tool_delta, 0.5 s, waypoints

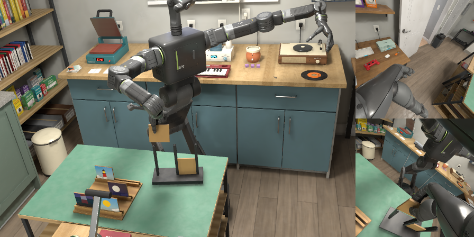R -189 917 1492, -10 99 6, 10 -5 99, 2, tips 15 37 124, 23 53 126, 6 55 125, -10 43 56, -22 41 51. L 694 765 1994, -61 67 -42, -72 -25 65, 96, tips 15 12 123, 21 -106 124, 4 -106 125, -13 -107 122, -28 -104 102. Base. Camera 1215, -5 50 86, 100 9 0

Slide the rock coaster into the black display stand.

R479508509500500496498t501509497i499494498m499497499r500500500l501500501 L500500500500500500500 B500500500
